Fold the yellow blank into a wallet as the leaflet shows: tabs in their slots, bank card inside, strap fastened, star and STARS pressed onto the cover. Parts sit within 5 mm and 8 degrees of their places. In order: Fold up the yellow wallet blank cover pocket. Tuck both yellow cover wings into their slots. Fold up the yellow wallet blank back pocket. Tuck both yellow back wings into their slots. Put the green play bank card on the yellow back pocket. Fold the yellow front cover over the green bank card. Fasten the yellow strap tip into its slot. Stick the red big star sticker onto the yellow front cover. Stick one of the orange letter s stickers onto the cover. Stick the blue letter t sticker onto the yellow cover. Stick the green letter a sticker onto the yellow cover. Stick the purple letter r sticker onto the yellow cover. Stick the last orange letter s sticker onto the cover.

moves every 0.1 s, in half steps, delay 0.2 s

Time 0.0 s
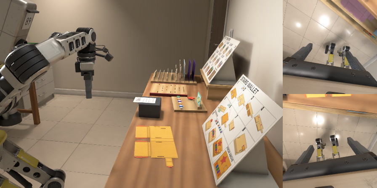C518 R451572463500600500519500402110e428529396 L436578547500600500519500402110e381536592

hold
R500494500 L500496500
R500482500e500482500 L500482500e500482500
R500466500e500464500 L500466500e500464500
R500454500e500456500 L500454500e500456500
R500450500e500456502 L500450500e500456498
R500454500e500458502 L500452500e500456498
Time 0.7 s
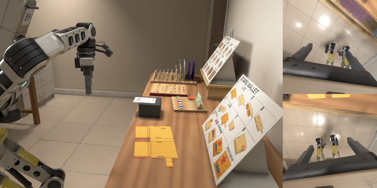C518 R451565463500600500519500402110e428522396 L436571547500600500519500402110e381529592

R500458500e500458500 L500458500e500460500
R500458500e500458500 L500458500e500460500
R500460500e500458500 L500460500e500460500
R500468500e502462498 L500468500e500462502
R500484500e502474498 L500484500e500474502
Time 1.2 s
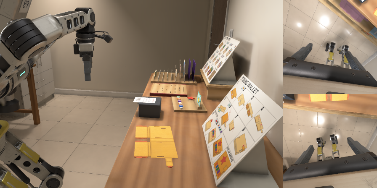C518 R451552463500600500519500402110e428511396 L436559547500600500519500402110e381518591

hold
hold
hold
hold
R500498500
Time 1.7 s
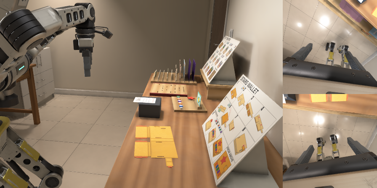C518 R451550463500600500519500402110e428507396 L436557547500600500519500402110e381515592

B504500494
B512500481
B523499465
R504502497 B533498451
L504500497 B540498440
B543498433
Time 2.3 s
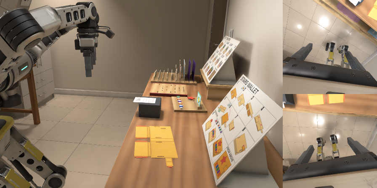C518 R457550457500600500512500401110e429507390 L447557541500600500512500401110e400514589

L502500498 B544497432
B542497435
B537498443
B529499454
B519499469
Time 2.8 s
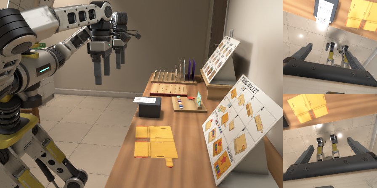C518 R472550433500600500487500401110e429508375 L484557517500600500487500401110e450514575

L496498503 B508500486
R498498502 L497498505
hold
hold
hold
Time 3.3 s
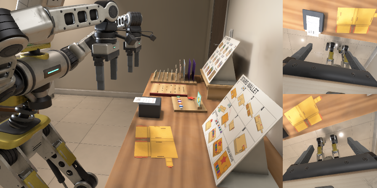C518 R475550425500600500479500402110e428507372 L493557508500600500479500402110e460514571

hold
hold
R515524508499498494500 L505524491501500504460
R531550517498496488500 L511550480502498510460
R547576524499494482500 L519574470503496516460
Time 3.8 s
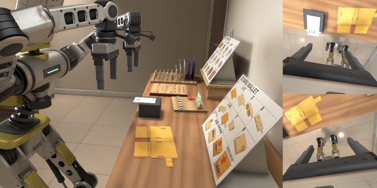C518 R477552426502600500480500402110e429508372 L493559508499600500479500402110e461515570

R557590527498492478500e532522511 L522590464503496520479e545522456
R562596530498490476500 L522598462503496520500e548526449
R562596532498490476500 L522596462503496520500e548534447
R560596532498492476500 L522594462503496520500e547542443
R560596532498492476500 L520590464503496518500e541544444
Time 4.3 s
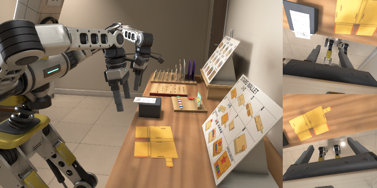C518 R492576433521598498487501401110e438514376 L499582498481598503483500401059e473522558

R560594532498490474500 L515572471502498514500
R560594532498490474500 L511550480502498510500
R558594531498492476500 L506524489
R551592528498492478500
R538576522499494484500 L500500500
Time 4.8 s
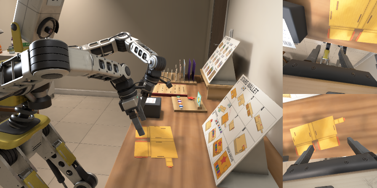C518 R508602442542591498496500400110e450526385 L503599491469595505485500401059e481531547

R527554514500496488500
R515528508
hold
R500500500
hold
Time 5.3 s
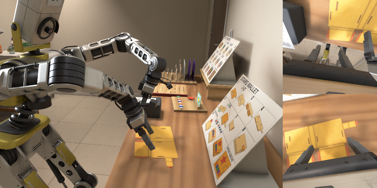C518 R514614446550587499499500400110e455534390 L503599491470595505485500401059e481531547

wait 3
R498524498
R494546499500498500500
R494546501
R498528502
R500514500
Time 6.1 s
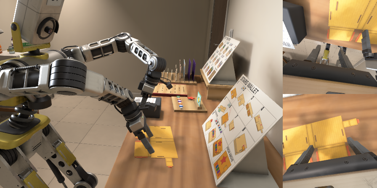C518 R513621445550587500500500400110e456538390 L503599491470595505485500401059e481531547

R500506500500500500491
hold
hold
hold
R496506499500502502500
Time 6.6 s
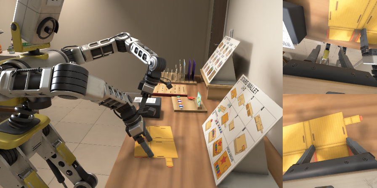C518 R513622446550586500500500400103e457539390 L503599491470595505485500401059e481531547

R469506495500506502500
R438506492500510500500e494492489
R417508490500514502500e491488483
R409508489501516504500
R415508488501514504500
R427506490500512502507
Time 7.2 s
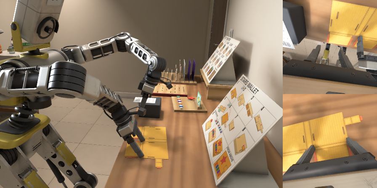C518 R500622444551586496492500400103e455537387 L503599491470595505485500401059e481531547

R457506495
R484502499
R494496499
R494486501500500502484
R494474513500500502500
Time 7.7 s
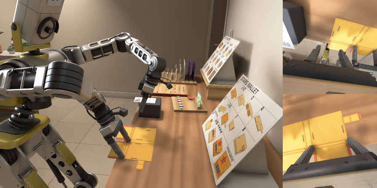C518 R488622443550586493486500401110e454536386 L503599491470595505485500401059e481531547

R487472531
R474482559501500504500
R464494585501500506500 L499504496
R458500598501500506500 L486520480500500502500
R456500601501500504500 L473542458501500504500
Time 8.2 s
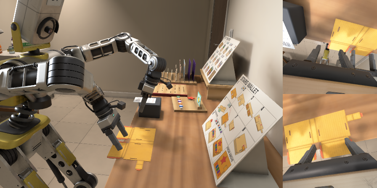C518 R484617452548587493486500401094e458534395 L503599491470595505485500401059e481531547

R458498597501500504500 L462560442501500504500
R461502590501500506500 L459570436499500504500
R472512564 L471566458e512530463
R484520535 L489554484
R494516515 L497530496500500500500
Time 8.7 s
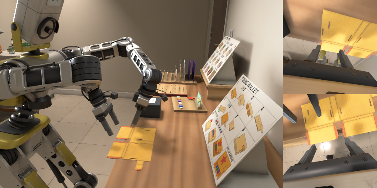C518 R472617478544590493485500401094e462539418 L494613478466594505485500401059e485539537

hold
R500500500
hold
hold
hold
hold
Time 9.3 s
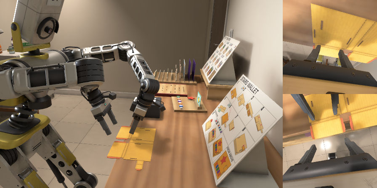C518 R471620481544590494485500401094e462540421 L494619478466594505485500401059e485540536

R506520499499500496500 L506514501497498482500
R512540498499500492500 L509526503495498468500
R512546500499498492500 L504528501496498476500
R512538500498498490500 L500522500
R522516496497500484500e501516508 L500516500
R530492495498500476500e501512504
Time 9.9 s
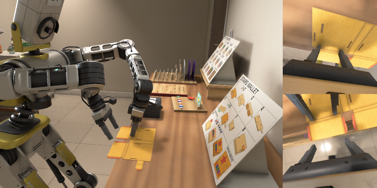C518 R473628481548587493486500401094e463545424 L495623478481598503486500401060e484539539

R526476496498500474500e499502506
R516468499496500474500e499508508
R514466500496500476500e500512502
R514468498499500480500e499500506
R518468497497500480500e499490506
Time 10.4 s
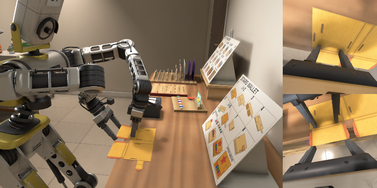C518 R479623480566575491486500401094e463548425 L495623478482598503486500401060e484539538

R522468496497500482500e498480511
R526472496497500482500e499484504
R530478495497500482500e499488504
R532486497497500482500
R534488496497500482500
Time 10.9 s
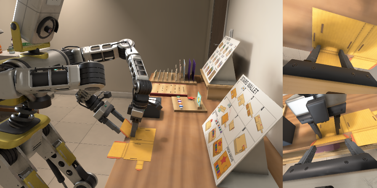C518 R484615479578561489486500401094e462544427 L495623478482598503486500401060e484539538

R534494494498500486500
R530498495500500490500 L498516500500500502500
R524500496499500494500 L498514500500500512500
R518500497500500498500 L498514500501500520500
R514502498 L498514500502500524500
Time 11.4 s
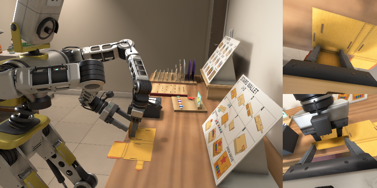C518 R492613478585550488486500401094e462544428 L495623478481598503486500401060e485540538

R512502498500500500516 L498514500502500524500
R510502500
R508502499
R508502499 L496516501500500502500
R510504498
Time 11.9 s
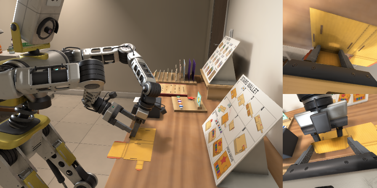C518 R495613478586550488486500401110e462543428 L495622478465594505486500401060e485544535

hold
hold
hold
R512504498
R514506498500500500489
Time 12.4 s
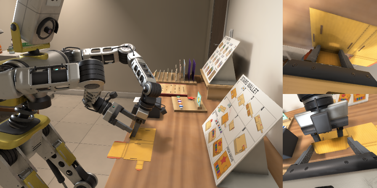C518 R495613478586550488486500401110e462543428 L495622478465593505486500401060e485544535

hold
hold
R514504498
hold
hold
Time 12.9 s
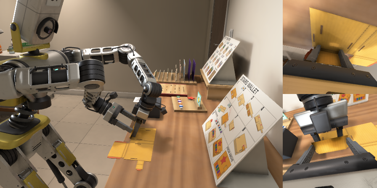C518 R495613478586550488486500401103e462544428 L495622478464593505487500401060e485544535

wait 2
R508502499500500502509 L500504500
R506502499 L510494498500500500460
R504502499 L534482496496500501460e500490490
L556474496490496504460e502500487
L556484509478486514473
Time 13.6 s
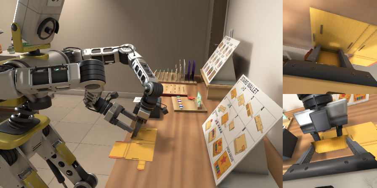C518 R496613477585550488486500401102e462543427 L499621477464593504486499401027e486543534

L530496511480488514500
hold
hold
hold
hold
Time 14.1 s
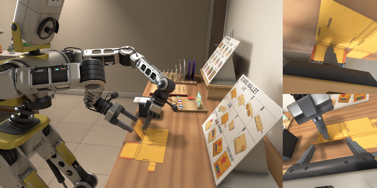C518 R496613477585550488486500401102e462543427 L506618478458590491493487401000e486547536

R478500504502500514492 L511500494506506487540
R454500506505500532500 L524500486509512472540
R434498507508500545500 L529506481512514465540
R421498511507500554500 L528514485513514467520
R415500512508500558500 L517524491507510481500
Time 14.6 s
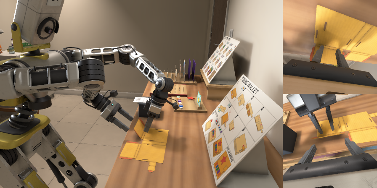C518 R487613479573567490486500401094e462541423 L510619476473596499485495401058e486543532

R419508512507500554500 L506526497
R448526507504500536500 L500518500
R478538504 L496508501
R496530501501502504500 L478506504500498500500
L461506507500496502500
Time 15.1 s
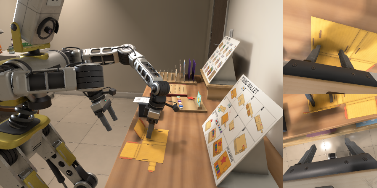C518 R471618481544590494486500401094e463545418 L513623475482598503481500402060e486544530

L451506508500496502500
L448506507500496502500
L448506507500496502500e495486521
L455506508500496502500e496486515
L472506505
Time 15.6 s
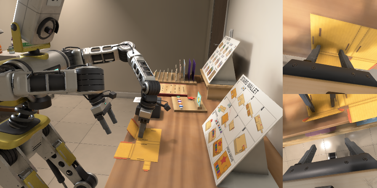C518 R471619481543590494485500401094e463546418 L501623476482598503484500401060e485540536

L489502504
L496486501
L500470500
L502472500
L500488500
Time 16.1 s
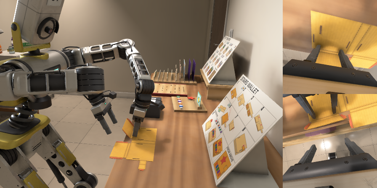C518 R471619481543590494485500401094e463546418 L498620477482598503485500401060e484537537

hold
hold
hold
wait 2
R514506498497498484500 L496514503501496520500
R528510495497496468500 L492528503504494536500
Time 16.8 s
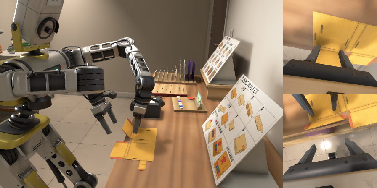C518 R471619481543590494485500401094e463546418 L498618477481598503485500401060e484537538

R534510494496496462500 L492532503505496528500
R532508495496498464500 L494524501
R530500497497498472500 L496518501
R532492497496498478500
R528484495497500482500
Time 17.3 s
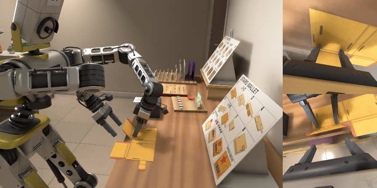C518 R479621480568573492488500401094e463545425 L497622478465593504488500401060e486544534

R524478498497500482500
R526478498497500482500
R528482497499500482500
R532486495499500482500
R534490494497500482500e500502502
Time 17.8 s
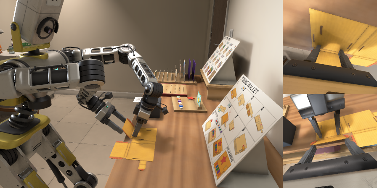C518 R486616479580560491488500401094e462543427 L497622478465593505488500401060e486544534

R534494496498500486500
R530498497498500490500
R526502496
R520504497500500498516
R512502498
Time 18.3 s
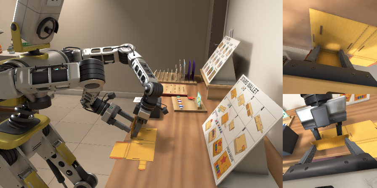C518 R494614478586550490488500401094e462543428 L497622478465593505488500401060e486544534

R508502501
R508504499
R508504499
R508504499
R510504498
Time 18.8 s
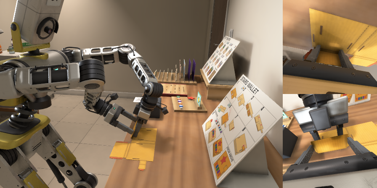C518 R496615478586550489488500401110e462543428 L497622478465593505488500401060e486544534

hold
hold
hold
R510504498
R514506498
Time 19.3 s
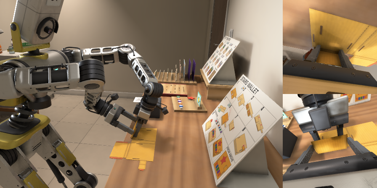C518 R497615478586550489488500401110e462544428 L497622478464593505488500401060e486544534

hold
hold
hold
hold
hold
